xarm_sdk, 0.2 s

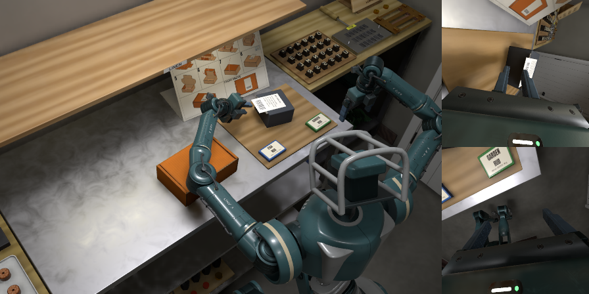R 371 -341 173, 0 0 -100, 0 -100 0, 110. L 633 -52 83, 16 -84 -51, -6 -53 85, 26. Base. Camera -433 753 1377, 55 -36 -75, -49 -87 7
right.set_servo_cartesian([370.6, -341.2, 172.8, -179.7, 0.0, 0.1])
right.set_gripper_position(846)
left.set_servo_cartesian([633.1, -52.2, 83.2, 121.2, -8.0, 6.2])
left.set_gripper_position(201)
base.move(0.0, 0.0, 0.0)

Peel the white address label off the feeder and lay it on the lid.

left.set_servo_cartesian([629.5, -66.3, 83.7, 121.2, -8.0, 6.2])
base.move(0.0, 0.3, 0.0)
